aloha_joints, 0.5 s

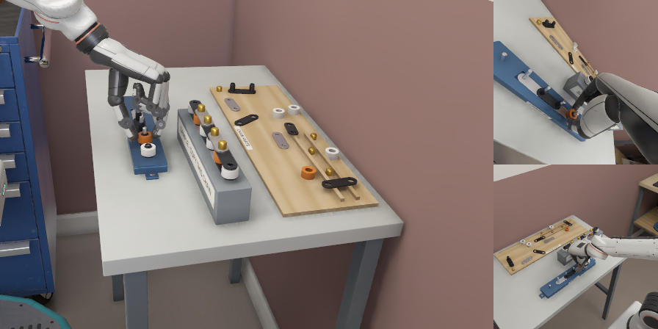R joints -14 -23 139 -49 39 27, 479 24 896, 3 -25 -97, 100 0 4, 11, tips 21 45 176, 22 89 178, 10 64 89, -14 61 79, -31 59 72. Torso joints 364. Base. Camera 373 -928 1392, 28 81 -51, 96 -28 8
[-0.241, -0.397, 2.424, -0.855, 0.674, 0.467, 0.08, 0.021, 0.045, 0.176, 0.022, 0.089, 0.178, 0.010, 0.064, 0.089, -0.014, 0.061, 0.079, -0.031, 0.059, 0.072, 0.364, 0.000, 0.000, 0.000]

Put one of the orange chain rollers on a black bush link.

[-0.241, -0.397, 2.424, -0.855, 0.674, 0.467, 0.11, 0.021, 0.042, 0.176, 0.022, 0.093, 0.178, 0.009, 0.063, 0.089, -0.014, 0.061, 0.079, -0.030, 0.059, 0.072, 0.364, 0.000, 0.000, 0.000]
